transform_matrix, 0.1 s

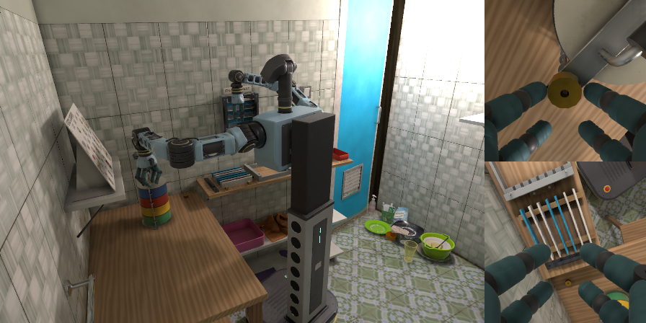R 404 -20 450, 0 0 -100, -80 60 1, 22, tips 19 -19 131, 19 19 131, -19 19 131, -19 -19 131. L 401 527 257, 0 0 -100, 22 -98 0, 28, tips 18 22 131, 19 -22 131, -19 -19 130, -19 19 130. Base. Camera -806 987 817, 71 -60 -37, -66 -75 -5
right matrix: -0.595 -0.804 -0.005 0.404 -0.804 0.595 0.002 -0.020 0.001 0.005 -1.000 0.450; gripper: 0.022; thumb: 0.019 -0.019 0.131; index: 0.019 0.019 0.131; middle: -0.019 0.019 0.131; ring: -0.019 -0.019 0.131
left matrix: 0.976 0.216 -0.003 0.401 0.216 -0.976 0.001 0.527 -0.002 -0.002 -1.000 0.257; gripper: 0.028; thumb: 0.018 0.022 0.131; index: 0.019 -0.022 0.131; middle: -0.019 -0.019 0.130; ring: -0.019 0.019 0.130
base: 0.000 0.000 0.000

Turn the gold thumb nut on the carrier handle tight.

right thumb: 0.019 -0.020 0.131; ring: -0.019 -0.020 0.131
left matrix: 0.809 0.588 -0.004 0.404 0.588 -0.809 -0.001 0.520 -0.004 -0.002 -1.000 0.257; middle: -0.019 -0.022 0.131; ring: -0.019 0.023 0.131
